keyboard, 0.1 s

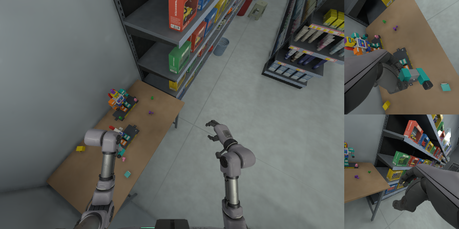R 214 649 184, -29 90 31, -7 -34 94, 50, tips 15 15 124, 23 79 125, 5 79 125, -11 40 66, -27 37 60. L -348 724 112, -26 86 -44, -20 -49 -85, 23, tips 15 -28 124, 22 -66 125, 5 -66 125, -12 -43 56, -28 -40 51. Base. Head 0 66. Camera 980, 0 91 41, 100 0 0

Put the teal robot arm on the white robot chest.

L> a1 r11 w13 i1 q5 j3 x15
